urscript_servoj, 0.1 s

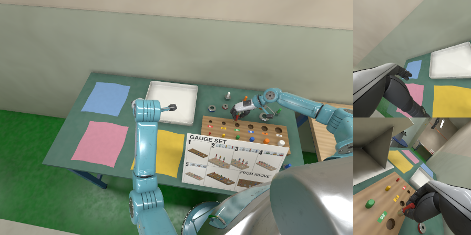R joints 19 58 -36 82 94 -44 -55, 428 -371 955, 2 4 -100, 68 73 4, 4, tips 15 36 124, 22 58 126, 4 53 124. L joints 50 1 -29 91 7 -101 29, 559 83 1191, 0 0 -100, -100 0 0, 96, tips 15 12 123, 21 -106 124, 4 -106 125. Torso joints 499. Base. Camera 159 185 1834, 44 -27 -86, -55 -83 -2
servoj([0.3282, 1.0207, -0.6220, 1.4233, 1.6491, -0.7757, -0.9530]) # right
rq_move(244) # right
set_thumb([0.015, 0.036, 0.124]) # right
set_index([0.022, 0.058, 0.126]) # right
set_middle([0.004, 0.053, 0.124]) # right
servoj([0.8789, 0.0183, -0.5027, 1.5817, 0.1184, -1.7561, 0.5123]) # left
rq_move(0) # left
set_thumb([0.015, 0.012, 0.123]) # left
set_index([0.021, -0.106, 0.124]) # left
set_middle([0.004, -0.106, 0.125]) # left
set_torso([0.499])
set_base([0.000, 0.000, 0.0000])

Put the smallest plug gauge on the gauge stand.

servoj([0.3648, 0.9899, -0.6438, 1.4180, 1.5952, -0.7727, -0.8909]) # right
rq_move(255) # right
set_thumb([0.019, 0.051, 0.119]) # right
set_index([0.020, 0.044, 0.120]) # right
set_middle([0.005, 0.052, 0.123]) # right
servoj([0.8790, 0.0188, -0.5021, 1.5804, 0.1190, -1.7550, 0.5117]) # left
